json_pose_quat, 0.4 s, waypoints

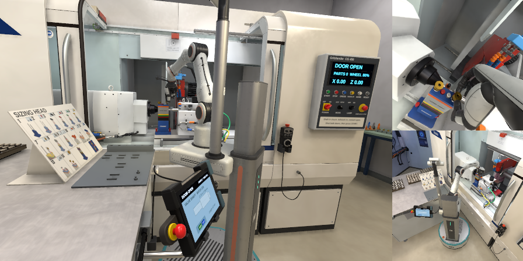R 647 -382 1168, 5 -2 -100, 65 -76 5, 9, tips 20 44 155, 28 85 158, 9 63 98, -14 59 87, -30 58 79. Base. Camera -393 911 1273, 49 -85 -20, -86 -51 4
{"arm": {"position": [0.647, -0.382, 1.168], "rotation": [0.020, 0.938, 0.345, 0.020], "gripper": 0.009, "thumb": [0.020, 0.044, 0.155], "index": [0.028, 0.085, 0.158], "middle": [0.009, 0.063, 0.098], "ring": [-0.014, 0.059, 0.087], "little": [-0.030, 0.058, 0.079]}, "base": [0.000, 0.000, 0.000]}

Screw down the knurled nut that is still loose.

{"arm": {"position": [0.647, -0.381, 1.167], "gripper": 0.015, "thumb": [0.023, 0.039, 0.155], "index": [0.025, 0.090, 0.157], "ring": [-0.014, 0.060, 0.087], "little": [-0.030, 0.058, 0.078]}, "base": [0.000, 0.000, 0.001]}
